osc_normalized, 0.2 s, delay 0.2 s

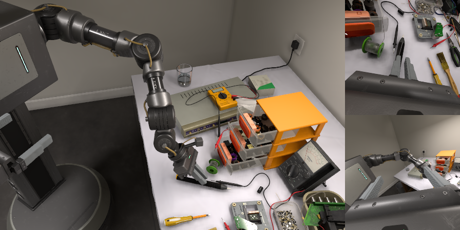R 468 -138 1205, -8 99 -7, 99 8 -7, 110. L 746 209 793, 68 12 -73, 29 -95 12, 12. Camera 960 -313 1649, -39 60 -70, 84 54 -1

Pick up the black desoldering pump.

[0.000, 0.000, 0.000, 0.000, 0.000, 0.000, -1.00, -0.077, 0.008, 0.002, -0.084, -0.025, 0.002, 0.32]
